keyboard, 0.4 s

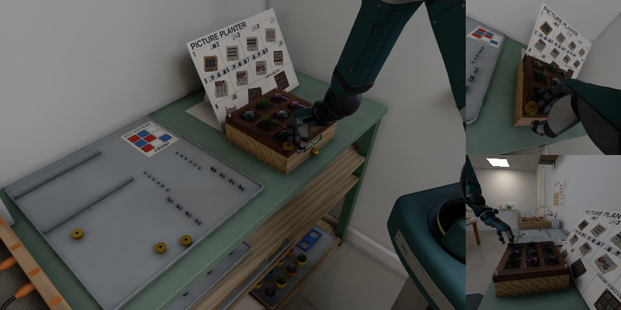R 166 624 781, -13 99 -2, -21 0 98, 29, tips 15 25 124, 24 70 126, 6 68 125. Base. Camera 730, -1 65 76, 100 1 0

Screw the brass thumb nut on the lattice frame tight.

> a33 w5 q3 x1 middle 1 1 1
